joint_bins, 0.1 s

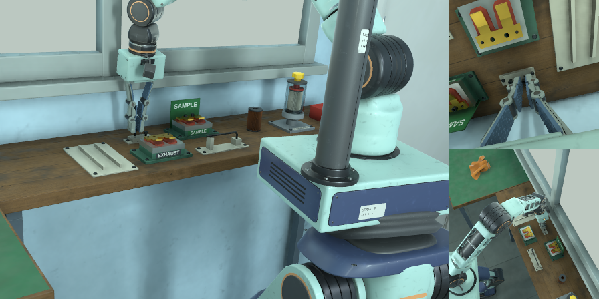R joints -18 41 20 97 -25 40 39, 505 289 47, 13 2 -99, -22 98 -1, 9. Torso joints 317. Camera -705 610 454, 85 -40 -35, -39 -92 8

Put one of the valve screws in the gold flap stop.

140 126 142 129 125 132 90 1 128
